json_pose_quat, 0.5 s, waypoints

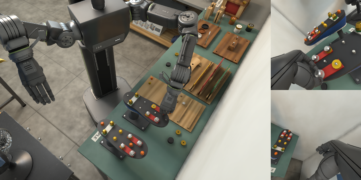R 433 -368 476, 0 0 -100, 100 0 0, 81, tips 13 -10 103, 18 89 104, 3 90 105, -11 90 102, -24 88 86. L 601 33 197, -1 2 -100, -53 85 2, 8, tips 12 -26 104, 13 -56 105, 5 -37 53, -8 -35 47, -18 -35 43. Base. Camera 891 -315 1015, -47 30 -83, 52 85 2
{"right": {"position": [0.433, -0.368, 0.476], "rotation": [0.001, -0.707, -0.707, 0.000], "gripper": 0.081, "thumb": [0.013, -0.010, 0.103], "index": [0.018, 0.089, 0.104], "middle": [0.003, 0.090, 0.105], "ring": [-0.011, 0.090, 0.102], "little": [-0.024, 0.088, 0.086]}, "left": {"position": [0.601, 0.033, 0.197], "rotation": [0.000, 0.276, -0.961, -0.010], "gripper": 0.008, "thumb": [0.012, -0.026, 0.104], "index": [0.013, -0.056, 0.105], "middle": [0.005, -0.037, 0.053], "ring": [-0.008, -0.035, 0.047], "little": [-0.018, -0.035, 0.043]}, "base": [0.000, 0.000, 0.000]}

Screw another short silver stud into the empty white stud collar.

{"right": {"position": [0.434, -0.368, 0.476], "rotation": [0.002, -0.707, -0.707, 0.000]}, "left": {"position": [0.599, 0.032, 0.198], "rotation": [0.000, 0.762, -0.647, -0.002], "gripper": 0.013, "thumb": [0.012, -0.022, 0.104], "index": [0.013, -0.057, 0.105], "middle": [0.005, -0.037, 0.058], "ring": [-0.008, -0.034, 0.050], "little": [-0.018, -0.034, 0.046]}}
